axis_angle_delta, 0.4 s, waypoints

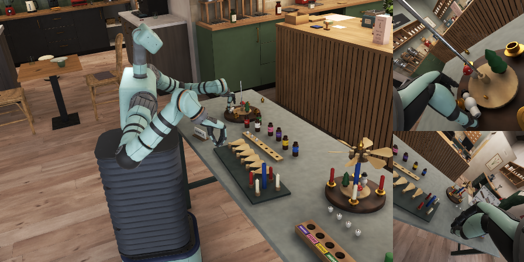R 320 -545 311, 0 1 -100, 100 -8 0, 0, tips 12 36 104, 18 44 105, 3 41 105. L 531 337 61, 6 8 -99, -58 -81 -10, 51, tips 13 5 104, 13 -80 106, 6 -37 63. Base. Camera 190 -1647 928, 5 89 -45, 99 -10 -10

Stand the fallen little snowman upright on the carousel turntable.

right position: 0.0 0.0 0.0; thumb: 0.0 0.4 -0.1; index: 0.0 -0.2 -0.1; middle: 0.0 -0.1 -0.1
left position: 0.0 0.2 -2.1; rotation: -0.69 -0.51 -0.51 0.1; gripper: 5.1; thumb: 0.0 0.0 0.0; index: 0.0 -0.4 -0.1; middle: 0.0 0.0 -0.1
base: 0.0 0.0 0.0
